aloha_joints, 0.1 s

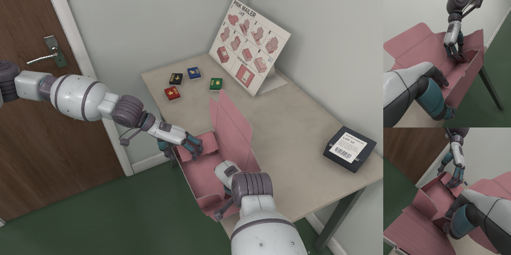R joints 102 48 -83 103 81 -42 -28, 754 -83 50, 25 1 -97, 24 97 7, 0, tips 21 47 152, 29 63 153, 5 64 154. L joints 101 59 -88 114 60 -32 17, 714 129 53, 18 -15 -97, -65 72 -23, 68, tips 22 -18 153, 29 -101 154, 6 -112 154. Torso joints 393. Base. Camera 390 -424 864, 39 57 -72, 78 -62 -7
[1.769, 1.024, -1.541, 1.984, 1.052, -0.552, 0.289, 0.57, 0.022, -0.018, 0.153, 0.029, -0.101, 0.154, 0.006, -0.112, 0.154, 1.772, 0.837, -1.456, 1.798, 1.414, -0.740, -0.489, 0.00, 0.021, 0.047, 0.152, 0.029, 0.063, 0.153, 0.005, 0.064, 0.154, 0.393, 0.000, 0.000, 0.000]

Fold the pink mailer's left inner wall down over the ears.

[1.793, 1.025, -1.536, 1.977, 1.120, -0.569, 0.263, 0.51, 0.021, -0.022, 0.153, 0.029, -0.097, 0.154, 0.005, -0.107, 0.154, 1.766, 0.834, -1.459, 1.788, 1.420, -0.739, -0.493, 0.00, 0.032, 0.078, 0.138, 0.029, 0.039, 0.139, 0.007, 0.052, 0.148, 0.392, 0.000, 0.000, 0.000]
